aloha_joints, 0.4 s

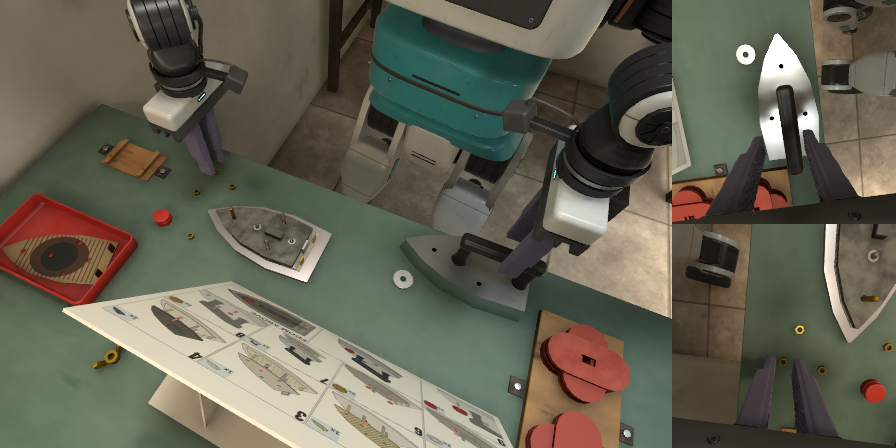R joints 105 64 -117 121 -91 75 -41, 381 -284 35, 0 0 -100, 99 11 0, 20. L joints 103 59 -96 133 -81 89 -8, 325 211 120, 0 -1 -100, -99 -13 0, 46. Torso joints 315. Base. Camera 666 118 580, -46 -24 -86, -52 85 4
[1.806, 1.022, -1.677, 2.324, -1.415, 1.552, -0.142, 0.36, 1.829, 1.117, -2.034, 2.105, -1.587, 1.314, -0.718, 0.16, 0.315, 0.000, 0.000, 0.000]

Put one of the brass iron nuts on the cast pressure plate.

[1.807, 1.021, -1.677, 2.323, -1.414, 1.552, -0.142, 0.36, 1.814, 1.118, -2.027, 2.103, -1.597, 1.312, -0.536, 0.16, 0.315, 0.000, 0.000, 0.000]
